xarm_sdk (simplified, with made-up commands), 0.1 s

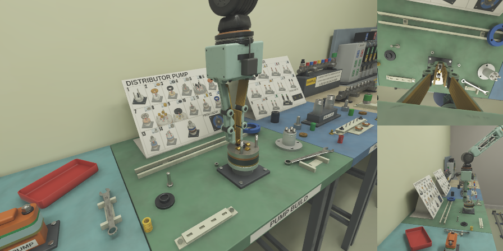R 656 -437 113, 0 0 -100, -78 -63 0, 14. Base. Camera 695 54 344, 17 -91 -37, -99 -15 -9
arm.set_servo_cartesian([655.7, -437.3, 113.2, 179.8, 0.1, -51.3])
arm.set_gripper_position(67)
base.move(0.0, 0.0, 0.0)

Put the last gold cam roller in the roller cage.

arm.set_servo_cartesian([655.6, -437.3, 110.4, 179.8, 0.0, -51.3])
arm.set_gripper_position(62)
base.move(0.1, 0.1, 0.0)
